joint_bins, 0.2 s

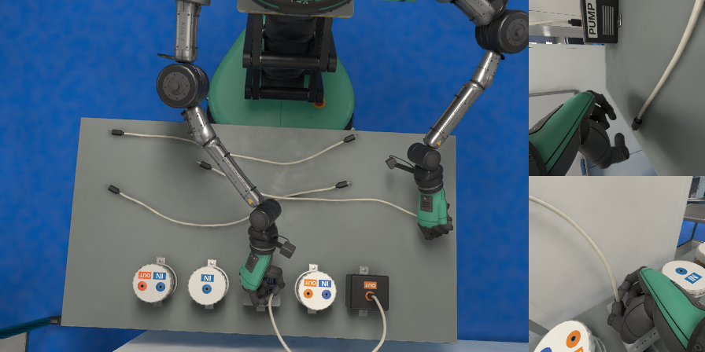R joints 73 9 -79 51 17 -47 127, 750 -19 116, 52 50 -69, 70 -71 1, 0, tips 19 38 103, 19 54 106, 7 44 66, -10 40 59, -21 40 54. L joints 36 61 -54 100 3 -58 23, 552 402 44, 23 69 -68, -95 31 0, 14, tips 17 -26 106, 17 -67 108, 6 -43 74, -10 -40 66, -22 -39 60. Torso joints 282. Base. Camera 676 -68 1474, -15 1 -99, -5 100 2

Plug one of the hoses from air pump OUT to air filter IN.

128 128 128 128 128 128 128 0 128 128 128 128 128 128 128 128 127 128 128 128 128 129 127 128 128 128 128 128 128 128 38 128 128 128 128 128 128 128 128 128 128 128 128 128 128 128 128 128 128 128
